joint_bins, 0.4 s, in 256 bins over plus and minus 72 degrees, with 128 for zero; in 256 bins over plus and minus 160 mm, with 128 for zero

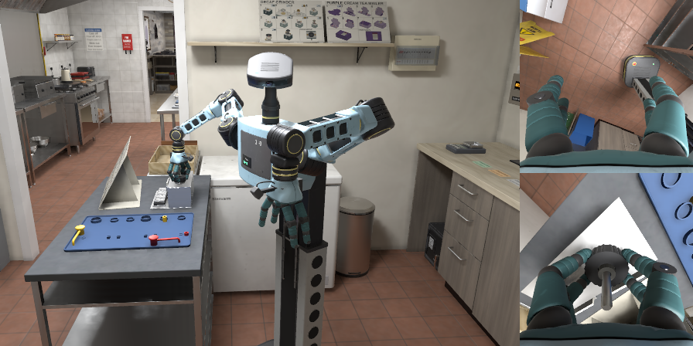R joints 57 129 -96 99 108 -56 -59, 136 -645 140, 1 0 -100, 92 38 1, 37, tips 20 -26 130, 19 27 131, -19 27 131, -19 -26 131. L joints 20 129 -21 106 -54 84 -90, 344 478 368, 0 0 -100, 0 -100 0, 112, tips 19 66 131, 19 -66 131, -19 -66 131, -19 66 131. Torso joints 833. Base. Camera 916 1228 820, -53 -79 -31, -83 55 1

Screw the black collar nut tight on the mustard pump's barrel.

119 127 131 128 134 132 206 51 128 128 128 128 128 128 128 128 128 128 128 128 128 128 128 128 128 128 128 255 128 128 128 128 128 128 128 128 128 128 128 128 127 128 128 128
